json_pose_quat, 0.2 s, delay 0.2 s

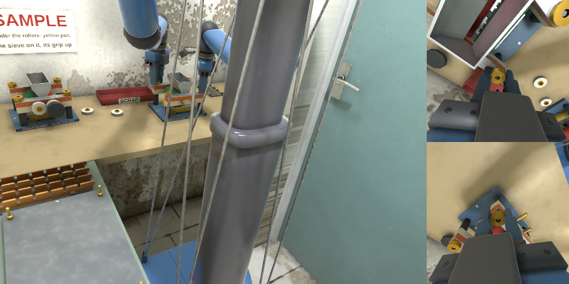R 425 -203 116, 0 0 -100, -89 46 0, 27. L 548 -59 117, 0 0 -100, -51 86 0, 26. Base. Camera -563 411 572, 70 -50 -51, -52 -85 12
{"right": {"position": [0.425, -0.203, 0.116], "rotation": [0.001, -0.520, 0.854, -0.001], "gripper": 0.027}, "left": {"position": [0.548, -0.059, 0.117], "rotation": [0.001, 0.263, -0.965, 0.000], "gripper": 0.026}, "base": [0.000, 0.000, 0.000]}

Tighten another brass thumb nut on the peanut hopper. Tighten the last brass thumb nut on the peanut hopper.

{"right": {"position": [0.425, -0.203, 0.115], "rotation": [0.000, -0.143, 0.990, -0.001], "gripper": 0.037}, "left": {"position": [0.549, -0.059, 0.116], "rotation": [0.001, -0.138, -0.990, -0.001], "gripper": 0.037}}
